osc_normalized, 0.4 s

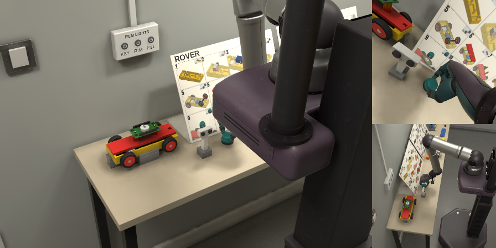R 442 -107 38, 0 0 -100, 100 0 0, 17, tips 15 24 124, 15 70 125, 6 43 65, -10 41 58, -21 40 53. Base. Camera -474 589 884, 71 -41 -57, -51 -86 -1

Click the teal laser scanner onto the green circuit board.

[0.053, 0.154, 0.538, 0.000, 0.000, 0.000, 0.94, 0.000, 0.000, 0.000, 0.000, 0.000, 0.000, 0.000, 0.013, -0.003, 0.001, 0.006, -0.008, 0.000, 0.000, 0.000, 0.000, 0.000, 0.000]
